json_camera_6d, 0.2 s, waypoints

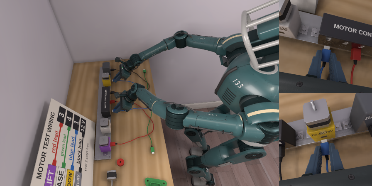R -159 -92 1233, -65 52 55, -9 -77 63, 17. L -134 97 1077, -61 55 57, -10 -77 63, 17. Base. Camera 936, -2 -64 -77
{"right": {"position": [-0.159, -0.092, 1.233], "rotation": [-0.751, -0.364, -0.550, -0.089, -0.770, 0.631], "gripper": 0.017}, "left": {"position": [-0.134, 0.097, 1.077], "rotation": [-0.788, -0.326, -0.522, -0.101, -0.768, 0.632], "gripper": 0.017}, "base": [0.000, 0.000, 0.000]}

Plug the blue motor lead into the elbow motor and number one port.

{"right": {"position": [-0.164, -0.090, 1.234], "rotation": [-0.751, -0.364, -0.551, -0.090, -0.770, 0.631], "gripper": 0.000}, "left": {"position": [-0.140, 0.099, 1.078], "rotation": [-0.787, -0.326, -0.523, -0.101, -0.769, 0.631], "gripper": 0.000}, "base": [0.000, 0.000, 0.000]}
